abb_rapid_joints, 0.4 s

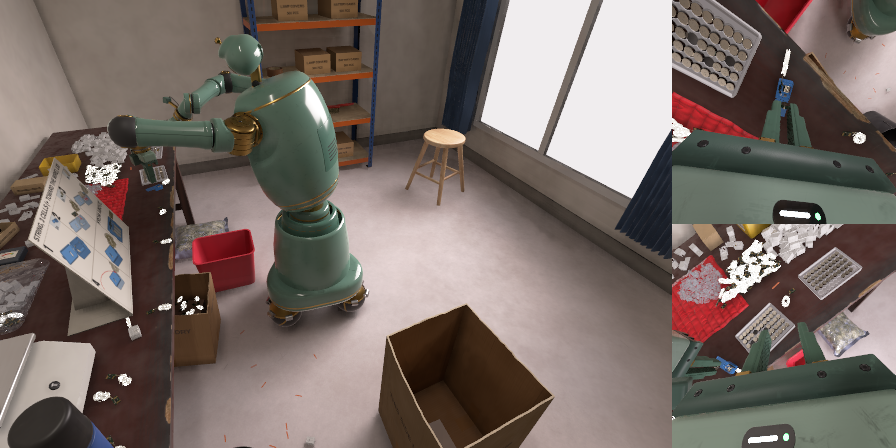R joints 115 12 -92 108 82 -106 -55, 603 32 866, 71 9 -70, 12 -99 -1, 38. L joints 129 41 -117 102 -105 86 -87, 570 214 773, 1 0 -100, -88 48 0, 11. Torso joints 124. Base. Camera -431 1236 1450, 20 -78 -59, -97 -24 0
T_ROB_R: MoveAbsJ [114.8,11.8,-91.7,108.0,81.6,-106.2,-55.2], vmax, fine, tool0;
T_ROB_R: g_MoveTo 38.4;
T_ROB_L: MoveAbsJ [128.6,41.1,-117.4,102.0,-104.8,85.8,-87.5], vmax, fine, tool0;
T_ROB_L: g_MoveTo 10.8;
Set_torso [124.0];
Set_base [0.0,0.0,0.0];

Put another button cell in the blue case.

T_ROB_R: MoveAbsJ [114.8,11.6,-91.7,107.8,81.7,-106.2,-55.3], vmax, fine, tool0;
T_ROB_L: MoveAbsJ [126.8,41.0,-117.8,102.3,-106.3,84.0,-85.8], vmax, fine, tool0;
T_ROB_L: g_MoveTo 8.9;
Set_base [0.0,-0.1,0.0];
